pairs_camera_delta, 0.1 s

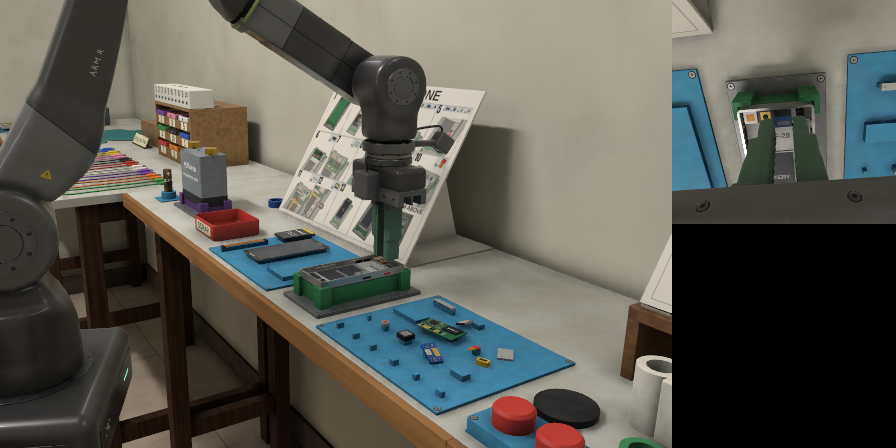R 70 35 911, 0 96 27, 52 23 -82, 13. Camera 333, 0 -96 -27

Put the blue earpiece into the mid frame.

position x=+0 y=+4 z=+0 grip=-3
